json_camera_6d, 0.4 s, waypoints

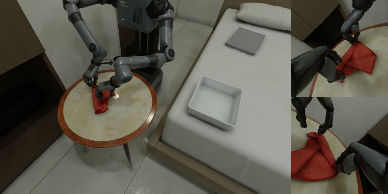R -347 -77 945, -13 76 63, -47 51 -72, 0, tips 16 38 124, 24 51 125, 6 50 125, -13 48 121. L -237 -12 855, -15 64 75, 99 12 10, 34, tips 17 -22 124, 26 -72 125, 6 -72 124, -15 -72 121. Camera 1285, 3 -64 -77
{"right": {"position": [-0.347, -0.077, 0.945], "rotation": [0.871, 0.394, -0.294, -0.473, 0.513, -0.716], "gripper": 0.000, "thumb": [0.016, 0.038, 0.124], "index": [0.024, 0.051, 0.125], "middle": [0.006, 0.050, 0.125], "ring": [-0.013, 0.048, 0.121]}, "left": {"position": [-0.237, -0.012, 0.855], "rotation": [0.026, -0.761, 0.649, 0.989, 0.116, 0.096], "gripper": 0.034, "thumb": [0.017, -0.022, 0.124], "index": [0.026, -0.072, 0.125], "middle": [0.006, -0.072, 0.124], "ring": [-0.015, -0.072, 0.121]}}

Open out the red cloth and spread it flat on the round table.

{"right": {"position": [-0.347, -0.077, 0.945], "rotation": [0.871, 0.394, -0.294, -0.474, 0.513, -0.716], "gripper": 0.000, "thumb": [0.019, 0.061, 0.115], "index": [0.023, 0.035, 0.118], "middle": [0.006, 0.043, 0.121], "ring": [-0.013, 0.047, 0.121]}, "left": {"position": [-0.207, -0.039, 0.915], "rotation": [0.087, -0.766, 0.637, 0.994, 0.111, -0.002], "gripper": 0.033, "thumb": [0.017, -0.022, 0.124], "index": [0.026, -0.072, 0.125], "middle": [0.006, -0.072, 0.125], "ring": [-0.015, -0.072, 0.121]}}
